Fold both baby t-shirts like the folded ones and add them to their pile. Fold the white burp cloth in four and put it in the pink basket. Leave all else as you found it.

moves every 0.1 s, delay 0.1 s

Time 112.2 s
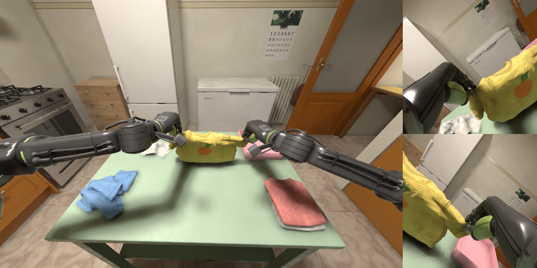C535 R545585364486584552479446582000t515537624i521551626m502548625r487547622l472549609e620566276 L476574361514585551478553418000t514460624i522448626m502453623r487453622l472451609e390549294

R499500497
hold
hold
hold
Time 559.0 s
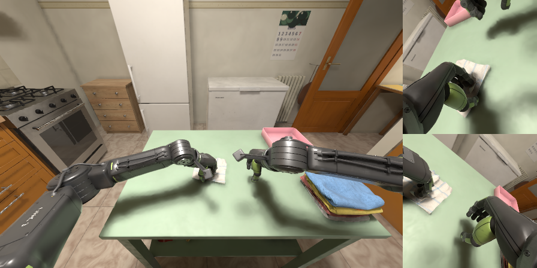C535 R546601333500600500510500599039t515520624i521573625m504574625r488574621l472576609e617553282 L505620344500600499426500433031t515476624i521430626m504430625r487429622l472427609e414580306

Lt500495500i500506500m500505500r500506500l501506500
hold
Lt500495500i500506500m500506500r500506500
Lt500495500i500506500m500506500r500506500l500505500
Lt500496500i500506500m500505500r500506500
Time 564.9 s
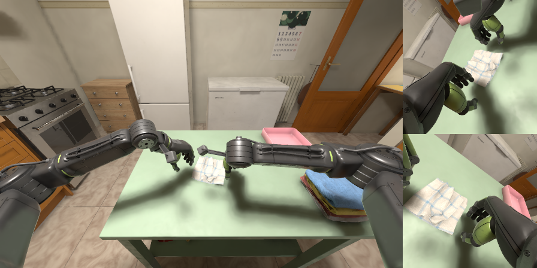C535 R525610341500600498524502597039t515520624i521573625m504574625r488574621l472576609e595557302 L480601342500600501427501432041t513481623i522424628m503426626r487426621l472425609e394570296

R492509503 L467498499500499501500
R496508502 L472498499500499500500t501499501i499501499m500501500
R498505501 L480498499
R500502500 L489499499
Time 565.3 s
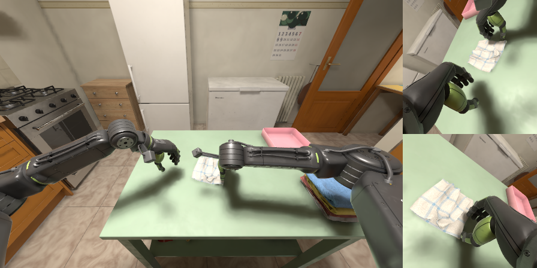C535 R521614343500600498523502597039t515520624i521573625m504574625r488574621l472576609e592560304 L466600342500600501428500430039t514480624i522427626m504426625r487426621l472424609e385569288

R501500500
hold
hold
hold
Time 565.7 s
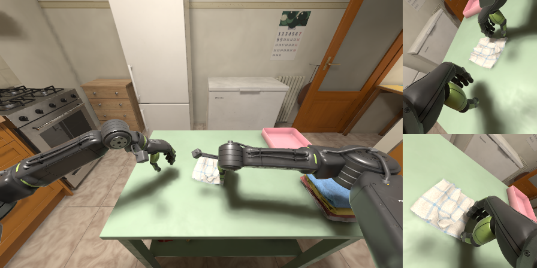C535 R521615344500600498523502597039t515520624i521573625m504574625r488574621l472576609e591560304 L463600342500600501428501430037t514480624i521427625m504427625r487426621l472424609e383569285

hold
R501499499
R502499499 L502499499
hold
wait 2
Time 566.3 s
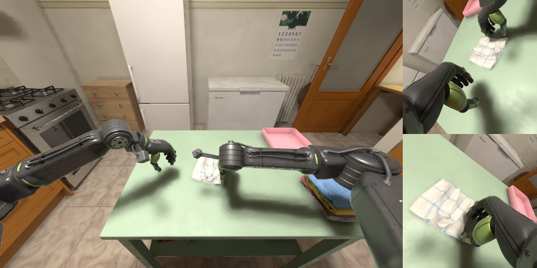C535 R522615344500600498523502597039t515520624i521573625m504574625r488574621l472576609e592560304 L463600342500600501428500430037t514480624i521427625m504427625r487426621l472424609e384569286

R500500498
R499504498
R499508497
R499511497501501501500
R499513498
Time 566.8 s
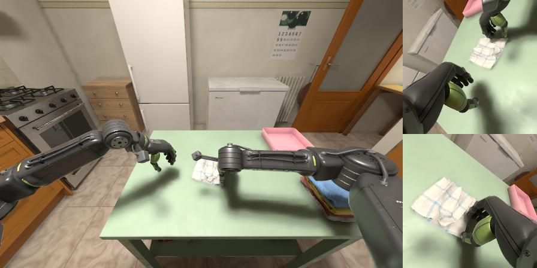C535 R521617343500600498524502597039t515520624i521573625m504574625r488574621l472576609e591562304 L463600342500600501428500430037t514480624i521427625m504427625r487426621l472424609e384569286

R500515498
R500514499
R500511499
R500509499
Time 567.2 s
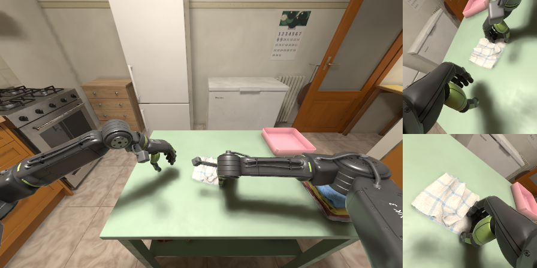C535 R521623343499600500524501597038t515520624i521572625m504572624r488574621l472576609e591566304 L463600342500600501428500430037t514480624i521427625m504427625r487426621l472424609e384569286

R501508498
R501506498t501501500i500501501
R501505498m500501501
R501504498
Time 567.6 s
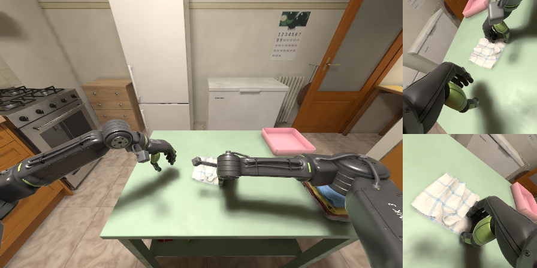C535 R521623344499600500524500597038t514520624i521572625m504572624r488574621l472576609e591566304 L463601343500600501428500430037t514480624i521427625m504427625r487426621l472424609e384569286

R501503498t501501500i501502501m500502502
hold
hold
R501503498i501503500m500503501
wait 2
Rm500504501
hold
Ri500503501m500504502
hold
R501503499499500499500
R501503499499500498500
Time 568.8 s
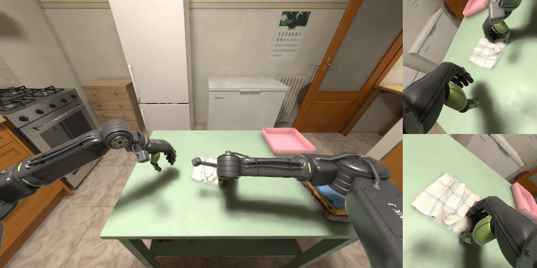C535 R521623343499600500524500597038t515521624i521573626m504573625r488574621l472576609e591566304 L463600343500600501428500430037t514480624i521427625m504427625r487426621l472424609e384569286

R501503499499500498500i500503500
hold
R501503498499500499500
Rm500504501
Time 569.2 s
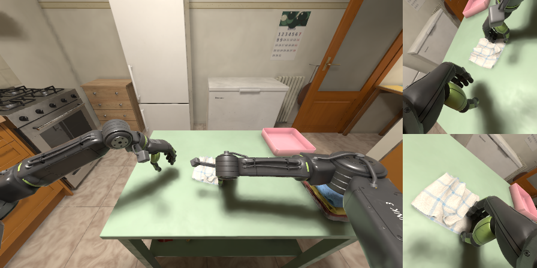C535 R521623343502600500524499597038t515521624i521574625m504573626r488574621l472576609e590566304 L463601343500600501428500430037t514480624i521427625m504427625r487426621l472424609e384569286

hold
Ri500501500
Rt500499500
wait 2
Rt500504500i500496500m500496500r500496500l500495500
Ri500495500m500495500
Rm500495500r500496500
Rt500504500i500495500m500495500r500496500l500495500
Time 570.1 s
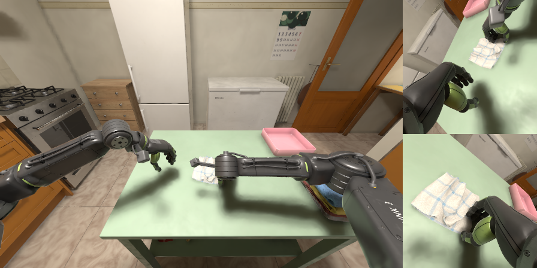C535 R521623343503600500524499597035t515522624i521572625m504571625r488571621l472572609e589566304 L463601342500600501428500430037t514480624i521427625m504427625r487426621l472424609e384569286

Rt500504500i500495500m500495500r500496500l500495500
R501503498t500504500i500495500m500495500r500496500l501495500
Rt500504500i500495500m500495500r500496500l501494500
Rt500504500i500495500m500495500r500496500l500494500
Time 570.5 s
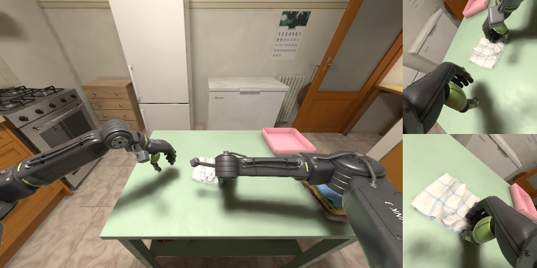C535 R521623343502600500524499597026t515526624i521568625m504565625r488566621l472567609e589566304 L463600342500600501428500430037t514480624i521427625m504427625r487426621l472424609e384569286

Rt500505500i500495500m500495500r500496500l500495500
Rt500505500i500494500m500495500r500496500l500494500
Rt500505500i500494500m500495500r500496500l500494500
Rt500505500i500494500m500495500r500496500l500494500
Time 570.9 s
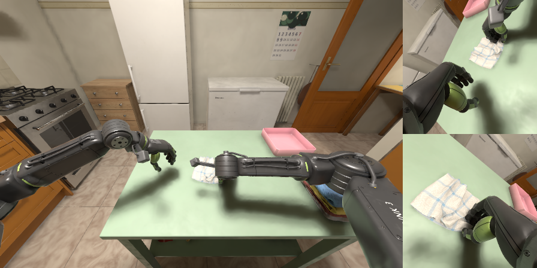C535 R521623343502600500524499597016t515530625i521563626m504560625r488561621l472560609e589566304 L463600342500600501428500430037t514480624i521427625m504427625r487426621l472424609e384569286

Rt500505500i500494500m500495500r500496500l500494500
Rt500506500i500493500m500495500r500496500l500494500
Rt500506500i500496500m500495500r500496500l500494500
Rt500507499i500499499m500494499r500495500
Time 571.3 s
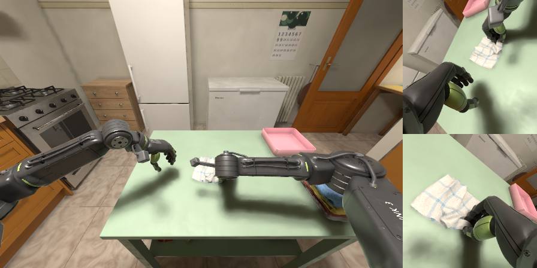C535 R521623344502600500525499597007t515534625i521557626m504554626r488556621l472552610e589566304 L463600342500600501428500430037t514480624i521427625m504427625r487426621l472424609e384569286

Rt500509499m500494499r500495500
Rt500509497i500493498m500497498r500493500
Rt502524490i499485495m501494496
Rt505538481i498477491m501489494
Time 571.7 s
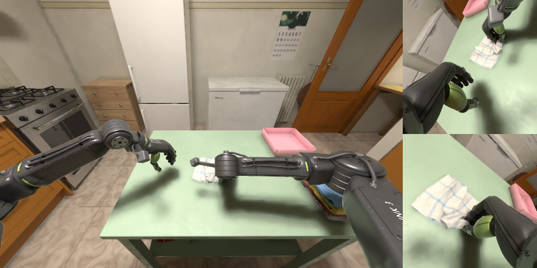C535 R521623343502600500524499597003t515536626i521556626m504552626r487550622l472548610e589565305 L463600342500600501428500430037t514480624i521427625m504427625r487426621l472424609e384569286

Rt506543475i498476488m501488493
Rt505542476m501488494
R501500498
R502494498i498476488
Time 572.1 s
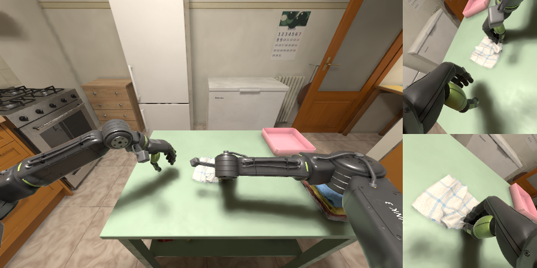C535 R520623343502600500524500597000t516538625i521553626m502551625r488547621l472548610e589566305 L463600343500600501428500430037t514480624i521427625m504427625r487426621l472424609e384569286

R502484499
R501472499501499500500t505541476i498475488m501488494
R500465499501497500500 L500498498
R499464500502494500500
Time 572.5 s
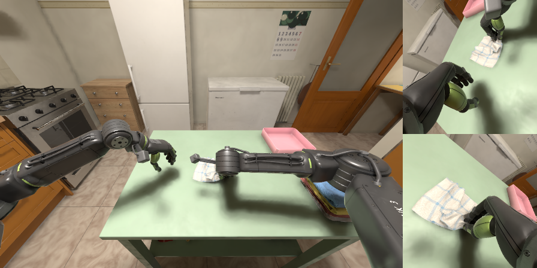C535 R521617343502600500524500597000t516540625i521554626m504551625r488547621l472548610e590563304 L463601342500600501428500430037t514480624i521427625m504427625r487426621l472424609e384569286

R498464500503492500500t505542476i498474488e507480498
R498465501503492501500m501488494e505479497
R498465502503492501500i498474487 Le499497500
R497466502503491500500t505542476i498473487m502487494
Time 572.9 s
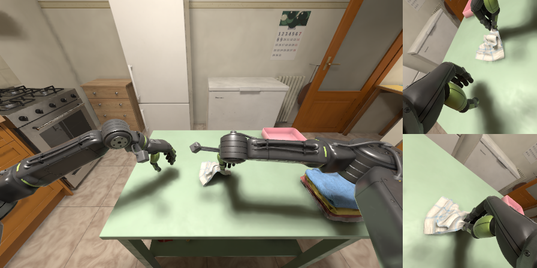C535 R520601344502600503514496599000t516540624i521554627m504550625r488547621l472548610e592554303 L463600342500600501428500430037t514480624i521427625m504427625r487426621l472424609e384568286

R497466503504491500500
R498466503504492501500i497472486
R499465504504492501500t505542475
R500465503504492501500m503488493
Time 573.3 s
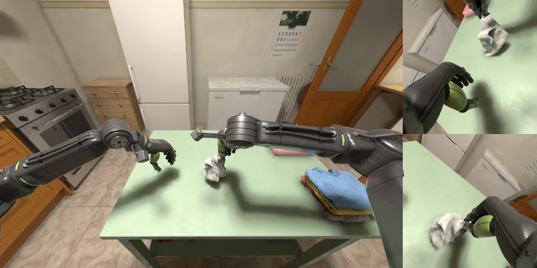C535 R518587345501600509501491600000t516541625i521554627m502549626r488547621l472548610e594548302 L463600342500600501428500430037t514480624i521427625m504427625r487426621l472424609e383567286

R501465503504492501500
R502466504505492501500
R502466504506492501500m500486492e507487493
R502466504506492501500e506487493
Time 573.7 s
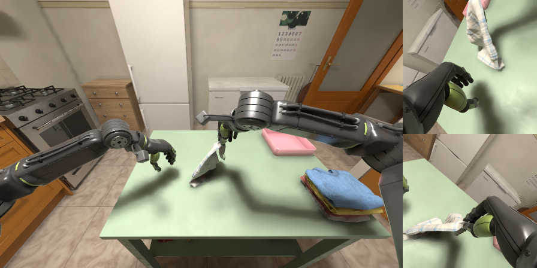C535 R518572348498599515489485598000t517541625i523554627m506549626r488547621l472548610e597543299 L463600342500600501428500430037t514480624i521427625m504427625r487426621l472424609e383567286

R502466505505493501500e505489494
R503466506505493501500
R503466506506492501500
R504466506506492501500
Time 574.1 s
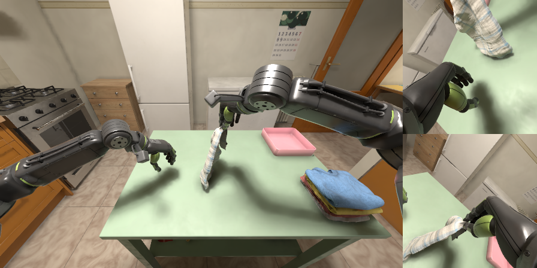C535 R519558350494597522479477595000t517541625i522554627m504549626r488547621l472548610e599538297 L463600342500600501428500430037t514480624i521427625m504427625r487426621l472424609e383568286

R504469505505493501500
R504476504504495501500
R503485502503497501500
R501493500
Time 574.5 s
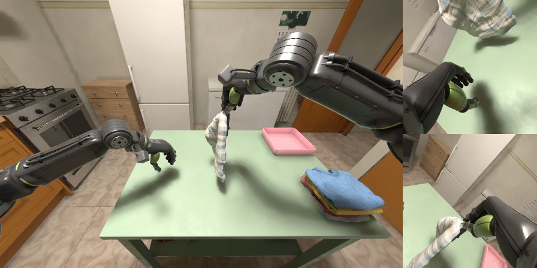C535 R520546353491595528469470590000t517541625i522554627m504549626r488547621l472548610e601536295 L463600342500600501428500430037t514480624i521427625m504427625r487426621l472424609e383568286

hold
R500499499
hold
hold
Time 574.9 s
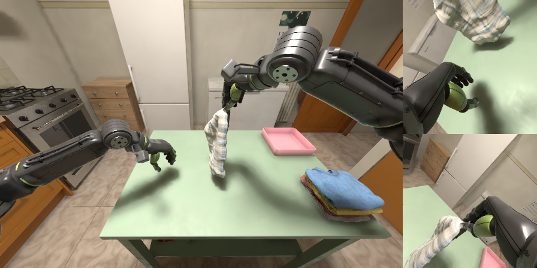C535 R520544354490595529469469590000t517541625i522554627m504549626r488547621l472548610e601535295 L463600342500600501428500430037t514480624i521427625m504427625r487426621l472424609e383568286

hold
hold
hold
hold
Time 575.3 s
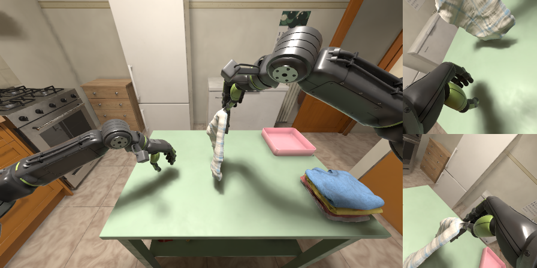C535 R520544354490595529469469590000t517541625i522554627m504549626r488547621l472548610e601535295 L463600342500600501428500430037t514480624i521427625m504427625r487426621l472424609e383568286

hold
hold
hold
hold
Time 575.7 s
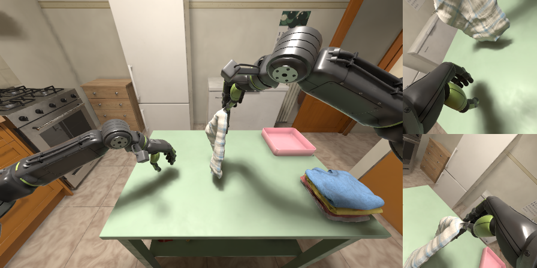C535 R520544354490595529469469590000t517541625i522554627m504549626r488547621l472548610e601535295 L463600342500600501428500430037t514480624i521427625m504427625r487426621l472424609e383568286

hold
hold
hold
hold
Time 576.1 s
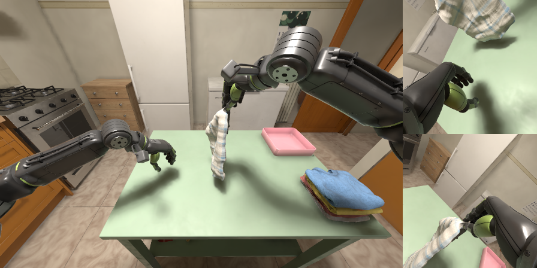C535 R520544354490595529469469590000t517541625i522554627m504549626r488547621l472548610e601535295 L463600342500600501428500430037t514480624i521427625m504427625r487426621l472424609e383568286

hold
hold
hold
hold
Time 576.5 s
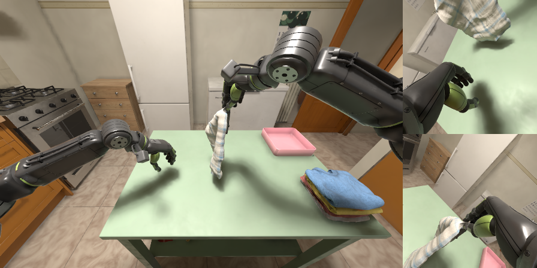C535 R520544354490595529469469590000t517541625i522554627m504549626r488547621l472548610e601535295 L463600342500600501428500430037t514480624i521427625m504427625r487426621l472424609e383568286

hold
hold
hold
hold
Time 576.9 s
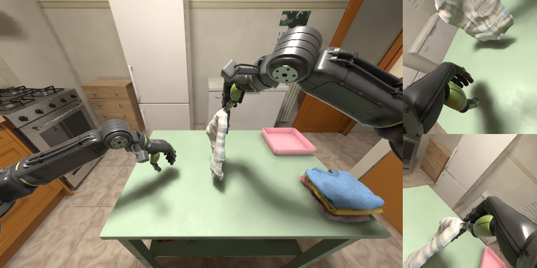C535 R520544354490595529469469590000t517541625i522554627m504549626r488547621l472548610e601535295 L463600342500600501428500430037t514480624i521427625m504427625r487426621l472424609e383568286

hold
hold
hold
hold
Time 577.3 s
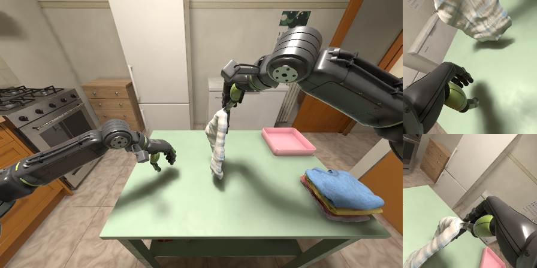C535 R520544354490595529469469590000t517541625i522554627m504549626r488547621l472548610e601535295 L463600342500600501428500430037t514480624i521427625m504427625r487426621l472424609e383568286

hold
hold
hold
hold
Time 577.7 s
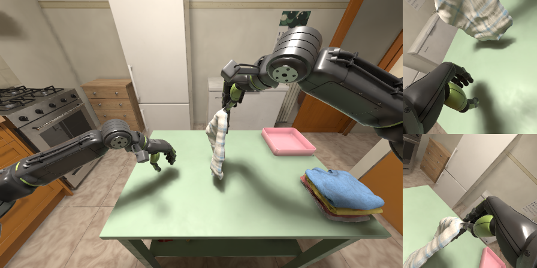C535 R520544354490595529469469590000t517541625i522554627m504549626r488547621l472548610e601535295 L463600342500600501428500430037t514480624i521427625m504427625r487426621l472424609e383568286

hold
hold
hold
hold
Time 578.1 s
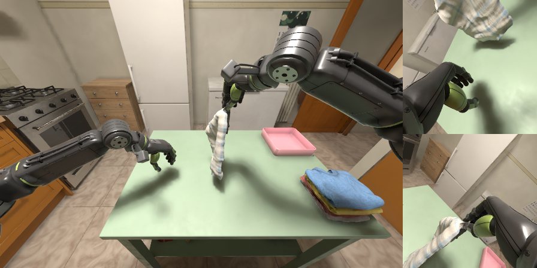C535 R520544354490595529469469590000t517541625i522554627m504549626r488547621l472548610e601535295 L463600342500600501428500430037t514480624i521427625m504427625r487426621l472424609e383568286

hold
hold
hold
hold
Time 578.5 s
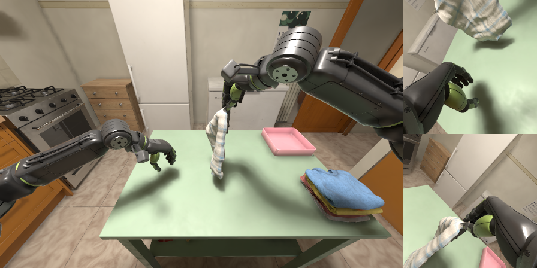C535 R520544354490595529469469590000t517541625i522554627m504549626r488547621l472548610e601535295 L463600342500600501428500430037t514480624i521427625m504427625r487426621l472424609e383568286

hold
hold
hold
hold
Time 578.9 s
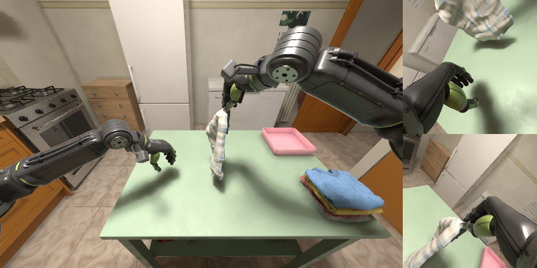C535 R520544354490595529469469590000t517541625i522554627m504549626r488547621l472548610e601535295 L463600342500600501428500430037t514480624i521427625m504427625r487426621l472424609e383568286

hold
hold
hold
hold
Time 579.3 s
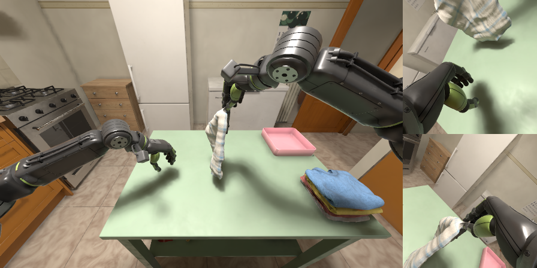C535 R520544354490595529469469590000t517541625i522554627m504549626r488547621l472548610e601535295 L463600342500600501428500430037t514480624i521427625m504427625r487426621l472424609e383568286

hold
hold
hold
hold
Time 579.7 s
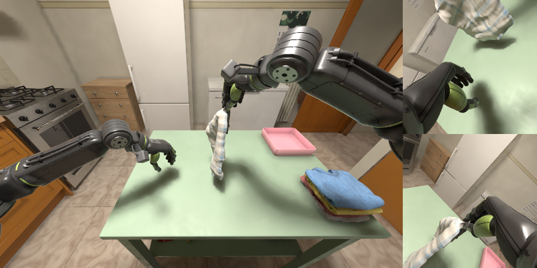C535 R520544354490595529469469590000t517541625i522554627m504549626r488547621l472548610e601535295 L463600342500600501428500430037t514480624i521427625m504427625r487426621l472424609e383568286

hold
hold
hold
hold
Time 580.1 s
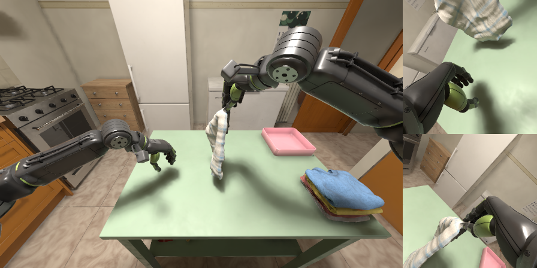C535 R520544354490595529469469590000t517541625i522554627m504549626r488547621l472548610e601535295 L463600342500600501428500430037t514480624i521427625m504427625r487426621l472424609e383568286

hold
hold
hold
hold
hold
